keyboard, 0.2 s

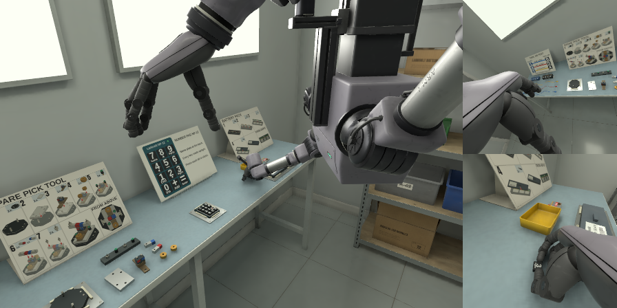R 53 757 1421, -44 87 20, 53 7 85, 4, tips 16 32 108, 22 59 109, 5 44 72, -11 40 63, -27 38 58. L -90 128 429, 0 100 0, 100 0 -4, 96, tips 15 12 123, 26 -105 124, 5 -106 125, -16 -106 122, -40 -102 103. Base. Camera 759, -1 39 92, 100 3 0

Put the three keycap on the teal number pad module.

R> r3 x4 thumb 0 2 -1 index 0 -1 0 middle 0 0 -2 ring 0 0 -2 little 0 0 -1
